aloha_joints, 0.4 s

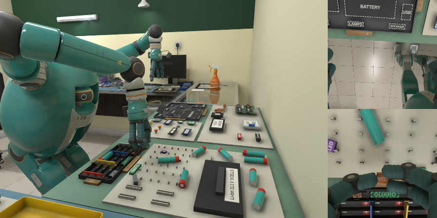R joints 127 80 -104 111 94 -69 141, 523 -268 52, 14 -4 -99, 7 -100 5, 7, tips 0 -14 130, 12 7 129, -12 12 131. L joints 105 103 -49 126 -62 102 -35, 367 313 203, 0 0 -100, 0 -100 0, 126, tips 0 75 145, 12 -74 147, -12 -74 147. Torso joints 373. Base. Camera 767 -859 327, -29 93 -24, 96 29 -2
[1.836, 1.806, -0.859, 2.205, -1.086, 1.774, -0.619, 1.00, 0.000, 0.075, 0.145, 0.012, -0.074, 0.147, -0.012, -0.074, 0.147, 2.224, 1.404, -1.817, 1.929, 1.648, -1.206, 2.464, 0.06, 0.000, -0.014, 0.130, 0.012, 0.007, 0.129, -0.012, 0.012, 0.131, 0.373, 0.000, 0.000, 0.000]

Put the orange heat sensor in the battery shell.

[1.838, 1.806, -0.858, 2.205, -1.086, 1.775, -0.619, 1.00, 0.000, 0.075, 0.145, 0.012, -0.074, 0.147, -0.012, -0.074, 0.147, 2.247, 1.372, -1.825, 2.131, 1.589, -1.201, 2.634, 0.00, 0.000, -0.012, 0.128, 0.012, 0.007, 0.129, -0.012, 0.008, 0.129, 0.373, 0.000, 0.000, 0.000]
